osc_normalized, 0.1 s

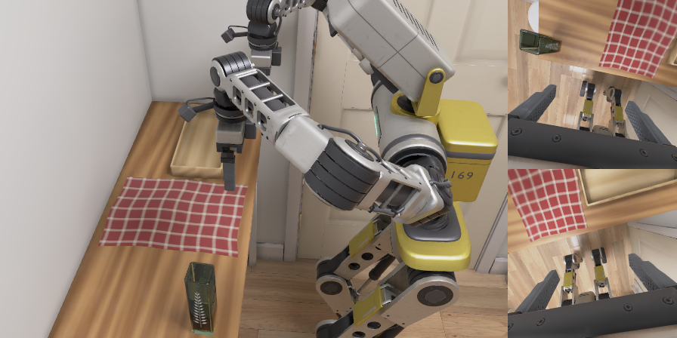R 375 -138 307, 0 0 -100, 0 -100 0, 110. L 404 166 316, 0 0 -100, 0 -100 0, 110. Base. Camera 288 930 952, 8 -76 -64, -99 -10 0

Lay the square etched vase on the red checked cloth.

[0.000, 0.000, 0.000, 0.000, 0.000, 0.000, -1.00, 0.000, 0.000, 0.000, 0.000, 0.000, 0.000, -1.00, 0.120, 0.000, -0.008]
